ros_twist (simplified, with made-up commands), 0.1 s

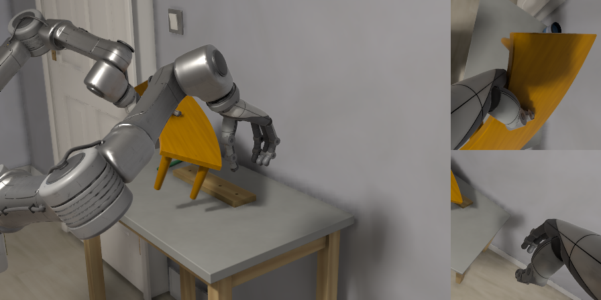R 526 -441 303, 0 0 -100, 100 0 0, 43, tips 14 21 134, 25 81 136, 7 80 135, -11 81 131. L 636 10 270, 87 -42 -25, -6 -60 80, 12, tips 16 -37 134, 22 -65 135, 5 -63 134, -11 -60 130. Base. Camera -197 -1369 745, 55 76 -34, 81 -59 -2

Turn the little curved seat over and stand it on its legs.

right_twist: {linear: {x: 0.000, y: 0.000, z: 0.000}, angular: {x: 0.00, y: 0.00, z: 0.00}}
right_gripper: {position: 0.044}
right_thumb: {thumb_x: 0.000, thumb_y: 0.000, thumb_z: 0.000}
right_index: {index_x: 0.000, index_y: 0.000, index_z: 0.000}
right_middle: {middle_x: 0.000, middle_y: 0.000, middle_z: 0.000}
right_ring: {ring_x: 0.000, ring_y: 0.000, ring_z: 0.000}
left_twist: {linear: {x: -0.004, y: -0.003, z: -0.090}, angular: {x: -0.62, y: 0.03, z: 0.16}}
left_gripper: {position: 0.000}
left_thumb: {thumb_x: -0.005, thumb_y: 0.010, thumb_z: 0.010}
left_index: {index_x: 0.001, index_y: -0.025, index_z: 0.018}
left_middle: {middle_x: 0.000, middle_y: 0.000, middle_z: 0.000}
left_ring: {ring_x: 0.000, ring_y: 0.000, ring_z: 0.000}
cmd_vel: {linear: {x: 0.000, y: 0.000}, angular: {z: 0.00}}
